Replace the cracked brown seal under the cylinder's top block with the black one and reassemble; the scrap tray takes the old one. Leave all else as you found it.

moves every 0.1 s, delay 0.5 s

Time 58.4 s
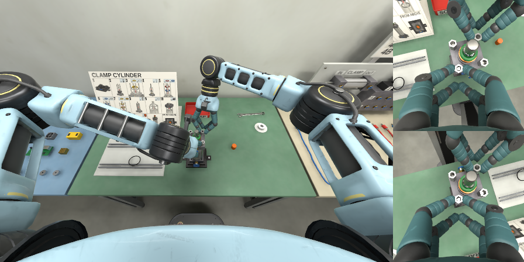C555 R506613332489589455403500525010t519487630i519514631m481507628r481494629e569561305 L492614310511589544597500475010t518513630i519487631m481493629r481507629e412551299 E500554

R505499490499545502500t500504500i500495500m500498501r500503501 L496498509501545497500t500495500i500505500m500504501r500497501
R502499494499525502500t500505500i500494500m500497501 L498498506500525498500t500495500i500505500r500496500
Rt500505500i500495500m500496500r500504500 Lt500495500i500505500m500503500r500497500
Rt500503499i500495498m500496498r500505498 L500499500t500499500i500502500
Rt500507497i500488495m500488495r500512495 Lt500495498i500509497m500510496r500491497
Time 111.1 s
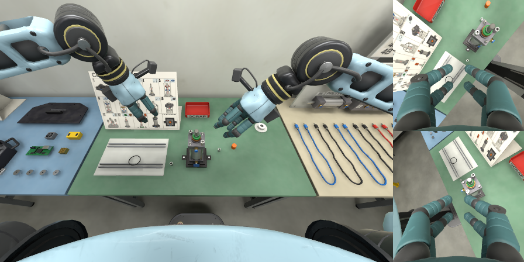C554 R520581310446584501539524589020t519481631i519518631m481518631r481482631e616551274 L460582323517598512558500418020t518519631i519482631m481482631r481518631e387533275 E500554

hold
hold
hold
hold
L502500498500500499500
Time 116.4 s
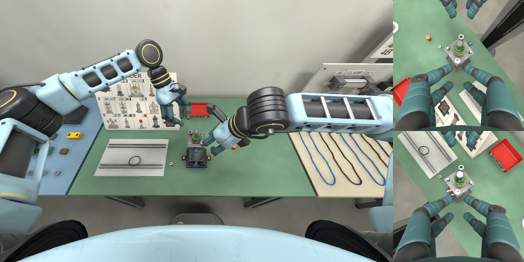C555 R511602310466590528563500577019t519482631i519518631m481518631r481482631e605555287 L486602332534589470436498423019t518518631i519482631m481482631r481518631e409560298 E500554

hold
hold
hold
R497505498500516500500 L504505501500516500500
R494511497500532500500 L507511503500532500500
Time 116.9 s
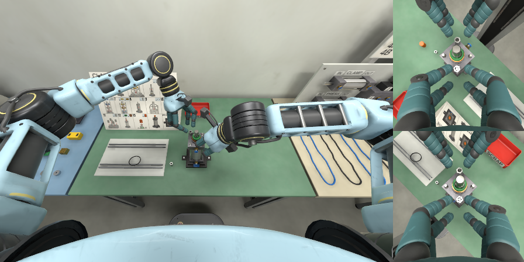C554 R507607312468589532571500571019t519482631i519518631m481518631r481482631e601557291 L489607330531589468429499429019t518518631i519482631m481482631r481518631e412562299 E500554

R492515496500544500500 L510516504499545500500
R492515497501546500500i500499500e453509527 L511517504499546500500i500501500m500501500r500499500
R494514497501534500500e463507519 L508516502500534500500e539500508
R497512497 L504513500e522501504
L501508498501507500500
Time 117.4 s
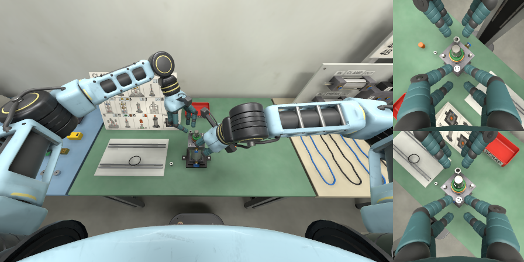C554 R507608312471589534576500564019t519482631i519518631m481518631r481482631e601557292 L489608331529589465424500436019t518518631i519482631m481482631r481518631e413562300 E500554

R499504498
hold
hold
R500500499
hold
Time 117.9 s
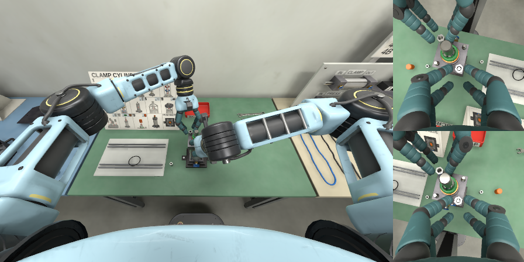C555 R505613311490589544598500522018t519482631i519517631m481518631r481482631e586560300 L492614331509589455402499479019t518518631i519483631m481483631r481517631e430563304 E500554

hold
R499499498500506500500 L500499499500506500500
R498499498500511500500t500505500i500495500m500495500r500504500 L501499500500511500500t500494500i500504500m500505500r500495500
R498499498501511500500 L502499500500510500500
Rt500505500i500495500m500495500r500504500 L501499500500506500500t500494500i500504500m500505500r500495500
Rt500501500i500496500m500496500r500504500 Lt500499499i500504500m500504500r500496500
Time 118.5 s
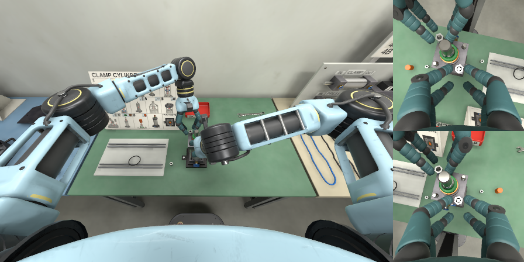C554 R505614311491589544598500521018t519482631i519517631m481518631r481482631e585561301 L492614332509589455402499479018t518518631i519483631m481483631r481517631e430563304 E500554

Rt500507497i500490496m500492497r500508497 Lt500494497i500507497m500507497r500493497
Rt500519490i500472484m500475485r500525486 Lt500484492i500522489m500521489r500479489
R500500499500499500500t500528483i500461471m500464473r500536474 L500500499500499500500t500476487i500533479m500531480r500470480
R501499499500493500500t500526484i500463473m500471478r500530478 L499499498500493500500t500476487i500533479m500527481r500473481
R503499499500486500500t500525485r500529479 L497499498500486500500m500526482r500474482
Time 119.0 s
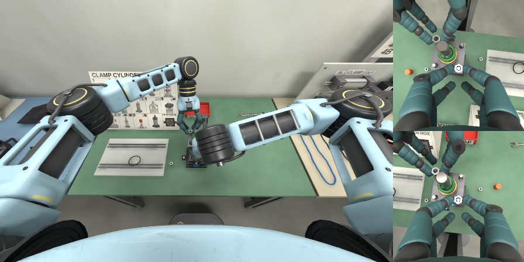C554 R505614311495589545599500511011t519486631i519514631m481513631r481486631e582561302 L492614332505589454401499489011t518513632i519486631m481487631r481513631e434563305 E500554

R504499500500480500500t500525485i500462472m500471478r500529478 L496499498500481500500
R505499500500478500500t500526485r500530478 L496499498500478500500
R505499500500478500500 L496499498500477500500
R505499500500476500500 L496499497500476500500e475500494
R506499502500469500500 L494499496500469500500
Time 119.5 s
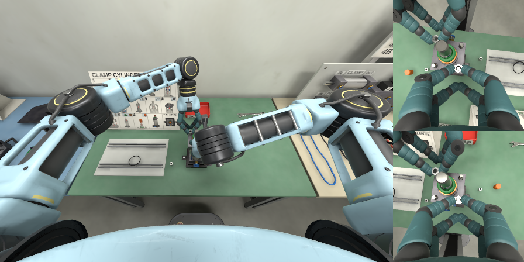C554 R505614311495589545599500512006t519489630i519511631m481504627r481495628e582561302 L492614332505589454401500488006t518511630i519488630m481495628r481505628e433563305 E500554

R508499503500460500500 L493499494500460500500
R508499505500454500500 L493499493500453500500
R507499507500451500500 L493499492500450500500
R506499508500450501500 L494499491500449500500e456498477
R505499508500452501500t500520490i500469481m500477485r500523485 L495499490500452500500t501483492i500525486m500520488r500480488e462495478
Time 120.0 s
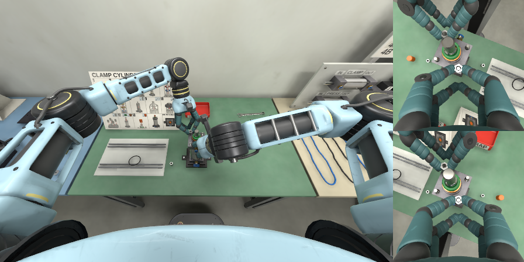C554 R506614311482589542591499541006t519489630i519511631m481504627r481495628e592560298 L491614332518589458409500459006t518511630i519488630m481495628r481505628e424564303 E500554

R503498506500465501500t500507497i500488495m500491496r500508496 L497499492499465499500t500494498i500509497m500507497r500493497
R502498503500481501500t500499500i500501500m500501500r500499500 Lt500501500i500499500m500499500r500501500
R501499501t500497500i500503500m500503500r500497500 Lt500503500i500497500m500497500r500503500
Rt500496500i500505500m500505500r500496500 Lt500505500i500495500m500495500r500505500
Rt500494500i500507499m500509501r500492501 Lt500506500i500493500m500491501r500508501
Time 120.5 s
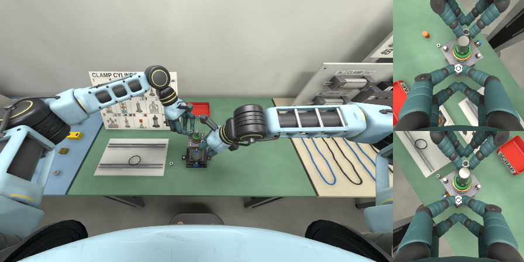C554 R509614313462590523549499587006t519489630i519511631m481504627r481495628e605558289 L489614330539590478451500413006t518511630i519488630m481495628r481505628e406565296 E500554

Rt500494500i500505500m500509502r500491502 Lt500505500i500496500m500491502r500509502
Rt500497500m500508502r500492502 Lm500492502r500508502
Rt500500501m500505502r500495502
Rm500504501r500497501 Lm500497501r500503501
Rr500498501
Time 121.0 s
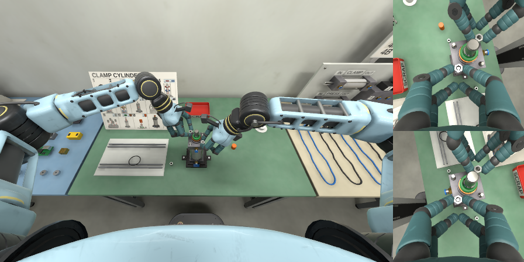C554 R509614315456589510521500598013t519485630i519515631m481508628r481492628e606558287 L488614328544589490479499402013t518515631i519485631m481492629r481508629e400564292 E500554

hold
Lm500499500r500501500
hold
hold
R498500494500521500500 L502500504500521500500
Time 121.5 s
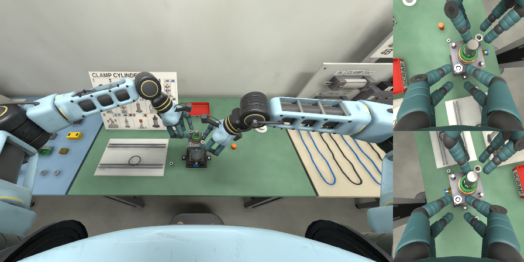C554 R509614315456589510521500598022t519481631i519519631m481519631r481482631e606558287 L488614328544589490479499402022t518519631i519481631m481482631r481518631e400564292 E500554

R496500490500542500500 L504500508500543500500
R494500487500559500500 L507500510500559500500
R492499489501565500500 L510499509500565500500
R489498491501567501500e450504536 L512499507500566500500e567495525
R488497493502564501500t500506500i500495500m500496500r500505500 L512498505500563499500t500496500i500504500m500505500r500495500e567491520
R490497495502546501500 L508498502500546500500e549493511
R494498496502526500500t500506500i500495500r500505500 L504498500t500496500i500504500m500505500r500495500
Rt500504500i500495500m500496501r500505500 Lt500496500i500504500m500505500r500495500
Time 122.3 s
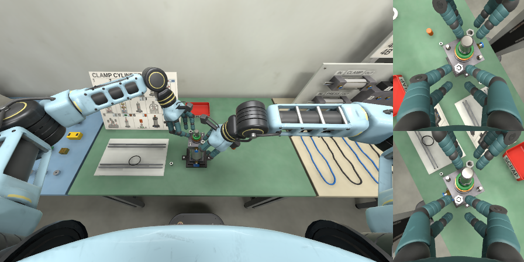C554 R509614313463590524554500584022t519481631i519519631m481520631r481481631e604558289 L489614330537589475445499416022t518520631i519481631m481481631r481519631e408565297 E500554

Rt500501499m500496500 Lt500496500i500504500
Ri500500499m500496500 Lt501500500i500501500m500501500r500499500
Rt500507497i500491496m500493497r500508497 Lt500496498i500507497m500507497r500493497
Rt500513495i500483492m500485493r500515492 Lt500490495i500516492m500516492r500484492
Rt500518492i500475487m500479488r500522487 Lt500485493i500523488m500523488r500477488
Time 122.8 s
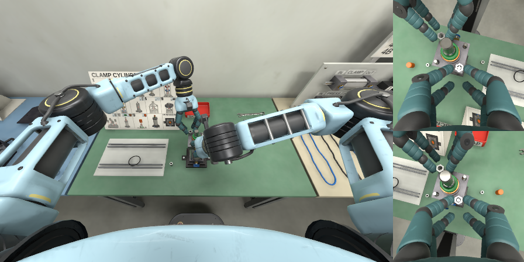C555 R505614311489589544597500523012t519486632i519515631m481516631r481485631e586559300 L492614332510589455403500477015t518516631i519484631m481485631r481515631e430563304 E500554

Ri500476488m500483491r500517490 Lm500518490r500483490
R501499499500496500500t500516493m500485492r500515492 L499499498500497500500t500486494r500483491
R505499500500479500500t500515493i500477488m500486492r500514492 L496499497500479500500
R509500502500458500500i500478489m500487493r500514493 L492499495500458500500
R511500504500443500500t500514494r500513493 L490499493500443500500e441503483
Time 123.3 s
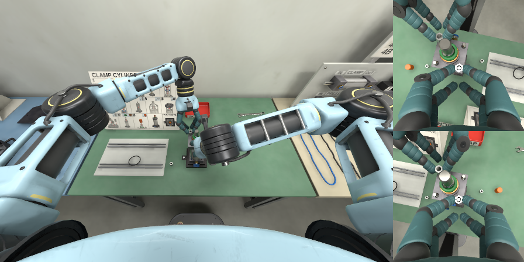C554 R505614311491589545598500521008t519489631i519513630m481508629r481494629e585560301 L492614332509589455402499479008t518513630i519488630m481493629r481507629e431563304 E500554

R511499507500436500500i500479490 L490499491500436500500
R510499509500434500500m500488494 L491499489500434500500
R507499511500437501500t500510496i500484493m500491496r500509495 L493499488500437499500t500489495i500516492m500513493r500487493
R504499508500455502500t500503499i500494498m500497499r500503499 L496499490499455499500t500496499i500506498m500505498r500496498
R502499504500479502500t500499500i500501500m500501500r500499500 L499499495499480499500t500501500i500499500m500499500r500501500
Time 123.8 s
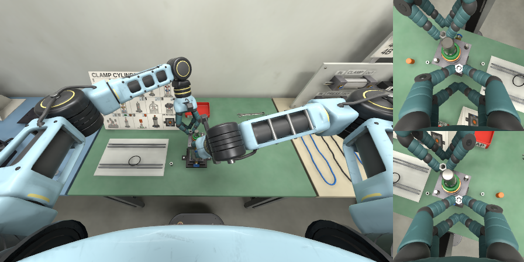C555 R506614311483589542592500539007t519489630i519513630m481506628r481495628e591559298 L491614332517589458408499461007t518512630i519489630m481495628r481505628e425564303 E500554

R499500498500512501500t500497500i500503500m500503500r500497500 L502499502499513499500t500503500i500497500m500497500r500503500
R497500492500539500500t500495500i500505500m500505500r500495500 L504500507499539500500t500505500i500496500m500496500r500504500
R494500489501556500500t500493500i500507500m500507501r500491501 L507500509499556500500
R492499489501564500500i500503500m500508502r500490502 L509500508499563500500t500502500i500498500e559498527
R489498491502566501500m500507502r500492502 L511499506499566499500i500498500m500494501r500506501e567494525
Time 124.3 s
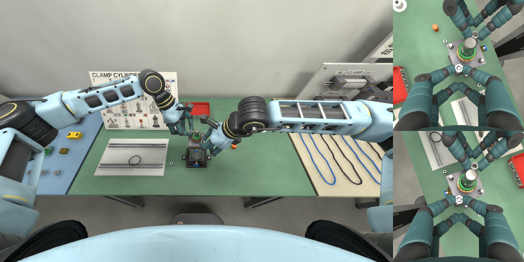C554 R509614314458590513530500596008t519489631i519513631m481507628r481495628e606557288 L488614329542590487471500404008t518512630i519488630m481494628r481506628e402564293 E500554

R488498493502563501500t499505500i500496500m500499502r500501502 L511498504500563499500t500498501i500503501m500499502r500501502
R490498495502546501500t499505500i500496500r500502501 L508498502500546500500i500503501m500500502r500500502
Rt500505500i500496500r500503500 Lt500497501
R498498497501510500500t500505500i500496500m500496500r500504500 Lt500496500i500504500r500499501
Ri500496500 Lt500495500i500503500
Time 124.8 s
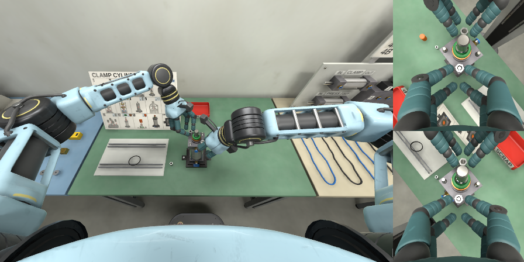C554 R508614312469590530569500572022t519481631i519520631m481514629r481487629e601557292 L489614331532589468430499428017t518518630i519484630m481490629r481510629e413565299 E500554

Rt500501500i500498500m500497499r500501500 Lt500496499i500507498m500506498r500494498
R500500499t500507497i500490496m500489495r500509496 Lt500491496i500516493m500516493r500484493
Rt500512494i500481491m500481491r500517491 Lt500486493i500524487m500522488r500478488
R501500499500496500500t500513493i500480490m500482491r500517491 L500499498500497500500t500488494i500521489m500516491r500484491
R504500501500479500500t500514494r500515493 L496499497500479500500t500487495m500516492r500484492
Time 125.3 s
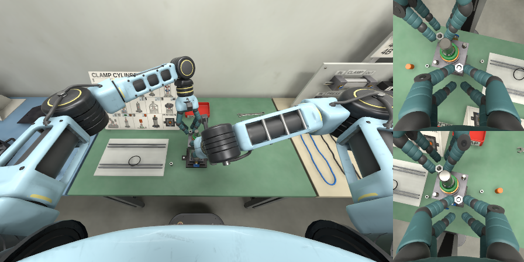C554 R505614310490589544598500521012t519487631i519515631m481513631r481487631e585559301 L492614332509589455402499479012t518515631i519487631m481489631r481512631e431563304 E500554

R508499502500458500500t500514494i500479490m500485492r500516492 L492499495501458500500i500521490
R511499504500443500500t500515493i500477488m500483490r500518490 L489499493501443500500t501485493i500522488m500518490r500482490e440504483
R511499507500436500500 L489499490500436500500t501486493i500522489m500517490e435502476
R509499509500434501500 L491499488499434499500t500487494i500520490m500516491r500484491e440499473
R507499511500437501500t500511495i500483492m500487493r500513493 L493499487499437499500t500490496i500515493m500512494r500488494
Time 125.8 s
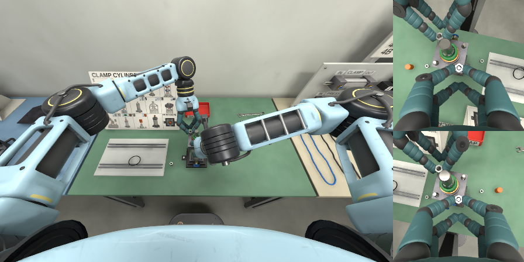C554 R505614311490589544598500522007t519489630i519512630m481505628r481493628e585559301 L492614332509589455402499478007t518512630i519489631m481495629r481506629e431563304 E500554

R504499508501455502500t500504499i500494498m500496498r500505498 L496499490499455499500t500497499i500505498m500504498r500496498
R502499504501479502500t500499500i500501500m500501500r500499500 L499499495499480499500t500501500i500499500m500499500r500501500
R499499497501512501500t500497500i500503500m500503500r500497500 L502499501499513499500t500503500i500497500m500497500r500503500
R497500492500539500500t500495500i500505500m500505500r500495500 L504500507499540500500t500505500i500496500m500495500r500505500
R494500489500557500500t500493500i500507500m500509501r500492501e480500519 L507500509499557500500t500507501i500494500m500490501r500509501
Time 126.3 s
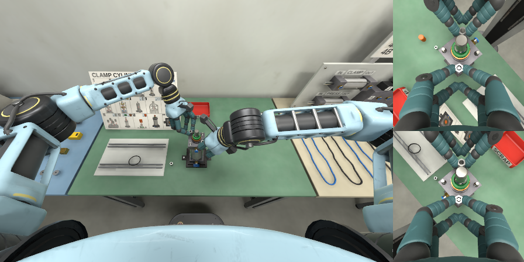C554 R508614312465590526558499582007t519489630i519512630m481504628r481494628e603557290 L489614330536590475442500418007t518513630i519489630m481495629r481506629e409564297 E500554

R492499489501564500500t500495501i500504501m500510502r500491502e465500529 L509500509499563500500t500504500m500490501r500509501e561498528
R489498491501566501500m500508502e449502536 L511499507500566499500t500501500m500492501r500507501e567495525
R488497493502563501500t500504500i500496500m500499501r500502501 L511498504500563499500t500496500i500505500m500503501r500497501e566492519
R490498495502546501500t500505500i500495500m500497501r500503501 L508498501500545500500i500505500m500503501r500496501
Rt500505500i500495500r500504501 L504498499500525501500t500496500m500504500
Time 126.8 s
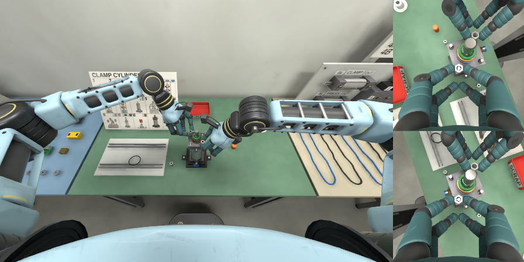C554 R509614314459590518540500592014t519486630i519516630m481508629r481491629e606557288 L488614330541589482459500409014t518516630i519486631m481492629r481509629e404564295 E500554

Rt500505500i500495500m500497500r500504500 Lt500496500i500504500m500504500r500497500
Rt500502499i500498499r500503499 Lt500496500m500503500
Rt500507497i500489496m500489496r500511495 Lt501500500i500501500m500501500r500498499
Rt500513494i500480491m500481491r500519491 Lt500495498i500510496m500509496r500489496
Rt500516493i500476488m500477488r500522488 Lt500489495i500520491m500518491r500481491
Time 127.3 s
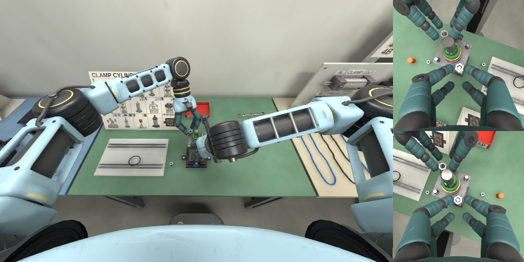C555 R506614311487589543596500529017t519484631i519517631m481515631r481485631e588557299 L492614332513589456404500471016t518517631i519485631m481485631r481514631e428563304 E500554

R501499498500497500500m500482490 L500500498500497500500t500485493i500524487m500522488r500477488
R504499500500479500500t500516493i500477488m500482490 L496500497501479500500r500482489
R508500502500458500500 L492499496501458500500t500485493i500524487r500481489
R510500504500443500500t500515493r500517490 L489499493501442500500i500523488m500519490e440505483
R511499506500436500500 L489499491500436500500e435501476
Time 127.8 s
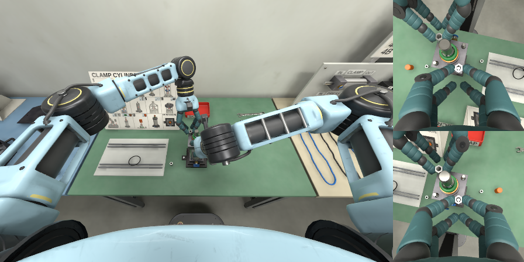C554 R505614311491589545598500521008t519488630i519512630m481506629r481494628e585558301 L492614332509589455402499479010t519514631i519487631m481490630r481509630e431563304 E500554

R509499509500434500500 L491499489500433499500
R507499510500436501500t500511496i500483492m500487494r500513494 L493499488499436499500t500488495i500518491m500514492r500486492
R504499508500455502500t500504499i500494498m500496498r500504498 L496499490499455498500t500496499i500506498m500505498r500495498
R502499504501479502500t500499500i500501500m500501500r500499500 L498499495499480499500t500501500i500499500m500499500r500501500
R499499497501513501500t500497500i500503500m500503500r500497500 L501499501499513499500t500503500i500497500m500497500r500503500
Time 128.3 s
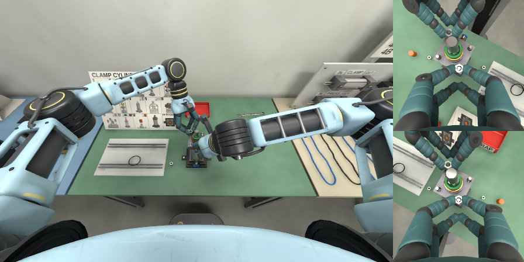C554 R507614311476589538584500555007t519489630i519512630m481506628r481495628e596557295 L490614331524590463416499446007t518512630i519489630m481494629r481504629e419564302 E500554

R497500492500539500500t500495500i500504500m500505500r500495500 L504500506499539500500t500505500i500496500m500495500r500505500
R494500489500556500500t500493500i500506500m500509501r500491501 L507500508499556500500t500507500i500494500m500491501r500510501
R492499489501564500500t500495500i500504500m500509501r500491502 L509500509499563500500t500504500m500491501r500510501
R489499491502566501500m500507501r500492502e449502536 L511499507500566499500m500493501r500508501e568495526
R488498493502563501500t499504500i500496500m500498501r500501501 L511499504500563499500t500496501i500504500m500502501r500498501e568492521
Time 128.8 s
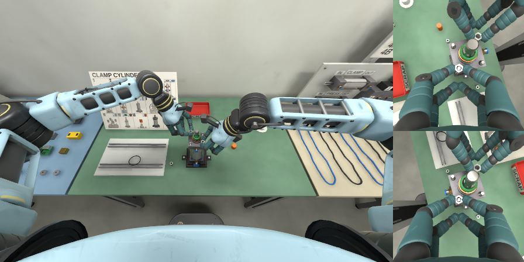C554 R509614314457589511525500597009t519488631i519513631m481507629r481494629e606556287 L488614329543589489475500403009t518513630i519488631m481493629r481506629e401563293 E500554

R490498495502546501500m500497501r500503501 L508499501500546500500t500491501m500503501r500497501
Lt500496501
Rt500504500i500496500m500496500r500504500 Lt500495500i500505500m500504500r500497500
Rt500504500i500496500m500497500 Lt500497498i500505498m500506498r500494498
Rt500501500i500498499m500497499r500503499 Lt500491496i500514494m500514494r500486494
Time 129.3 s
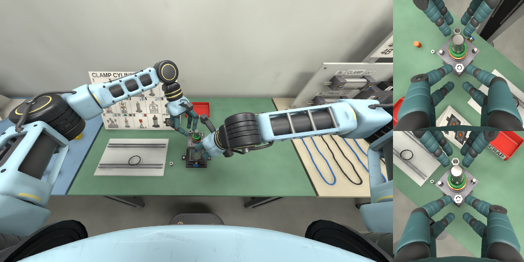C554 R507614311475590536582500558022t519481631i519519631m481517630r481484630e597556295 L490614332526589462418499442022t518520630i519482631m481483630r481516630e418565301 E500554

Rt500505498i500490496m500490496r500510496 L500499499t500486493i500522489m500521489r500479489
Rt500511495i500481491m500482491r500518491 Lt500485493i500523488m500519490r500481490
R501499499500497500500t500515493i500476488m500479488r500521488 L499499499500497500500t500484493i500523488
R504499500500479500500m500483490 L496499498500479500500m500517491r500483491
R508499502500458500500t500515493i500477488m500482490r500518490 L492499496501458500500
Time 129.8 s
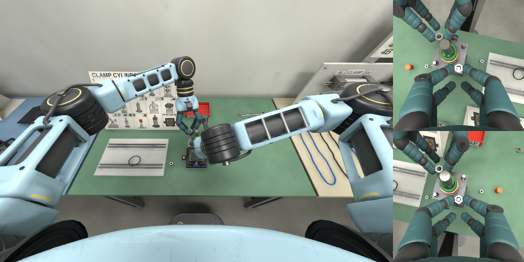C554 R505613311491589545598500521011t518487631i519514631m481512631r481488631e585557301 L492614332509589455402499479010t518513631i519487631m481488631r481512631e431563304 E500554

R510499504500443500500 L490499493501442500500e439504482
R510499507500436500500 L489498491500435500500e435502476
R509499509500434501500 L491499489499433499500e440499473
R507499510500437501500t500510496i500482492m500486493r500514493 L493499488499437499500t500488495i500517492m500513493r500487493
R504499508501455502500t500503499i500493498m500495498r500505498 L496498490499455498500t500496499i500506498m500504498r500495498
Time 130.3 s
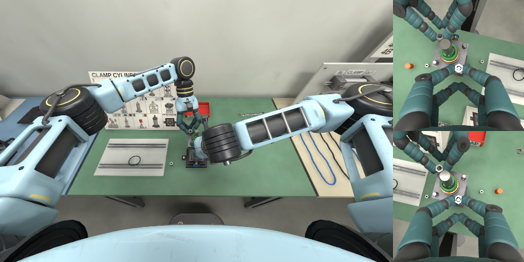C554 R506614311488589544596500527007t518488630i519512630m481506628r481495628e587557300 L492614332511589456404499473007t518512630i519489630m481495628r481505628e429563304 E500554

R502499504501479501500t500499500i500501500m500501500r500499500 L499498495499479499500t500501500i500499500m500499500r500501500
R499499497501512501500t500497500i500503500m500503500r500497500 L501499501499512499500t500503500i500497500m500497500r500503500
R497500492500539500500t500495500i500505500m500505500r500495500 L504500507499539500500t500505500i500496500m500496500r500505500
R494500489500556500500t500494500i500506500m500508501r500491501 L507500509499556500500t500506500i500494500m500491501r500509501
R492499489501564500500t500496501m500509502r500491502 L509500509500564500500m500491502r500509502
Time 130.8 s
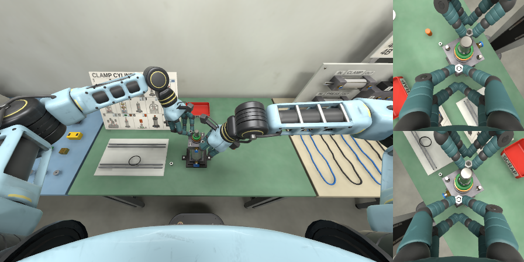C554 R509614313460590518542500591007t518489630i519512630m481506628r481495628e605555288 L489614329540590481458500409007t518512630i519489630m481495628r481505628e404564295 E500554

R489498491502566501500i500502500m500507502r500492502 L511500506500566499500t500502500m500492502r500508502e566495525
R488498493502563501500t500503500i500496500m500498501r500502501 L511499504500563499500t500496500i500504500m500501501r500499501
R490498495502546501500t500504500m500497501r500503501 L508498501500545500500i500504500m500503501r500497501
Rt500504500m500496500r500504500e471500515 L504498499500525500500t500496500i500504500
Rt500504500i500496500m500497500r500503500 Lt500496500i500504500m500504500r500496500
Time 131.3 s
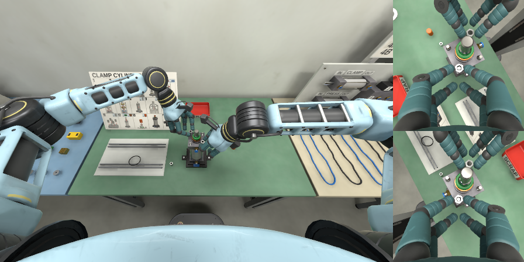C554 R509614313463590524555500584018t518483630i519517631m481511629r481489629e604555289 L489614330537589475445499417017t518518631i519484631m481489629r481511629e408564297 E500554

Rt500504500i500496500 Lt500496500i500504500m500503500
Rt500502500i500496499m500496499r500504499 Lt500499500i500502500
Rt500507497i500487495m500487495r500513495 Lt500494498i500511496m500511496r500489496
Rt500513493i500479489m500479489r500521489 Lt500488494i500520490m500519490r500481490
R500499499500497500500t500515492i500477487m500480488r500520488 L500500499500497501500t500485492i500524487m500522487r500478487
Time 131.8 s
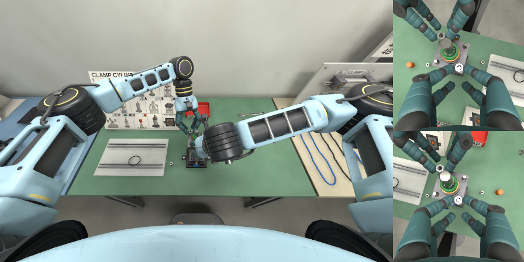C555 R505613311489589544597500523014t518485631i519515631m481513631r481487631e586556300 L492614332511589455403500477015t518516631i519485631m481486631r481514631e430563304 E500554

R504499500500479500500t500515493i500477488r500519489 L496499498500479501500i500522488m500518490r500482490
R508499502500458500500m500482489 L492499496501458500500t500485493i500523488m500518490r500482490
R510499504500443500500m500482490 L489499493501442500500e440505483
R510499506500436500500 L489499491500435500500e435502476
R509499509500434500500 L491499489499433499500e440499473
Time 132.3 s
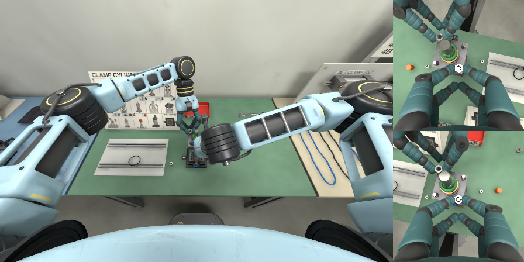C554 R505613311490589545598500521008t518488630i519512630m481506629r481494629e585556301 L492614332509589455402500479008t518513630i519488630m481494629r481506629e430562304 E500554

R507499510500437501500t500511496i500482492m500486493r500514493 L493499488499436499500t500488496i500517492m500514493r500486493
R504498508500455502500t500503499i500493498m500495498r500505498 L495498490499455499500t500496499i500506498m500505498r500495498
Rt500499500i500501500m500501500r500499500 L498499494499476499500t500501500i500499500m500499500r500501500
Rt500497500i500503500m500503500r500497500 Lt500503500i500497500m500497500r500503500
Rt500496500i500505500m500505500r500495500 Lt500505500i500496500m500495500r500505500
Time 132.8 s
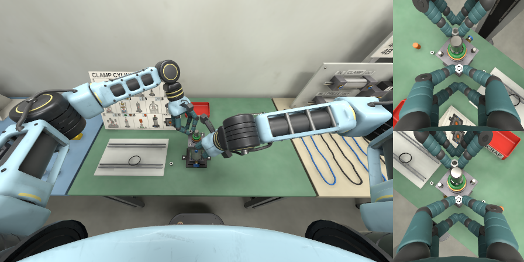C554 R508614312470590532572499569007t518489630i519512630m481505628r481495628e600554292 L490614331530590468427500431007t518512630i519489630m481495628r481505628e414564300 E500554

Rt500494500i500506500m500509501r500491501
Rt500494500i500504500m500509501r500491501 Lt500502500i500497500m500494501r500506501
Rt500497500m500508501r500492501 Li500497500m500493501r500507501
Rt500499501m500505501r500495501 Lt500501500i500497500m500493501r500507501
R499500496501512500500 L501499501500511500500m500495501r500505501
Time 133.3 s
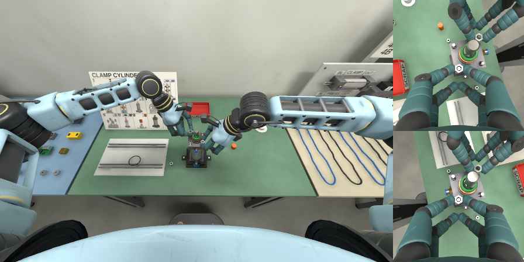C554 R509613314456589510522500598011t519487630i519514631m481507629r481493629e606554287 L488614328544589489477500403011t518515630i519487631m481492629r481507629e400563292 E500554

R498500492501532500500 L503500505500531500500t501501501m500497501r500504501
R495500489500550500500 L505500508500550500500i500499500m500498501
R493500489500560500500 L508500509500561499500
R490500490501565501500 L510499507500565499500e563496527
R488499492502566501500 L512499505500566500500
